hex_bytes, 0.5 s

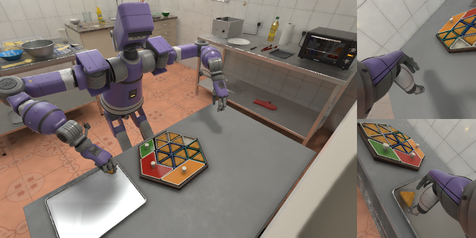R -300 685 515, 0 100 0, 95 0 -31, 39, tips 15 10 124, 15 84 126, 6 43 74, -10 41 66. L 226 594 877, 0 100 0, -35 0 93, 50, tips 15 -15 125, 24 -79 126, 7 -79 125, -10 -40 66. Base. Camera 1602, 1 62 79, 100 -2 0

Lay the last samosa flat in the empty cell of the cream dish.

8007FF8EC8008008009818008008008008008008008008008008008008008008008008008007C4800800800800800800800800800800800800800800800
